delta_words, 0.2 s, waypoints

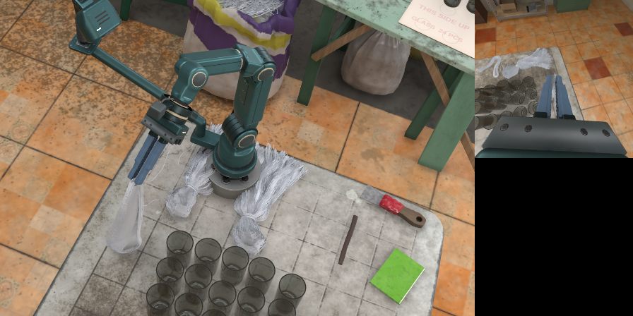R -75 1180 746, -43 68 -59, -79 4 61, 7. Camera 1538, 9 82 56, 99 -11 0

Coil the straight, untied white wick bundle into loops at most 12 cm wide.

R left 7 down 31 away 42 tipaway 5 cw 2 tipright 2 close 7
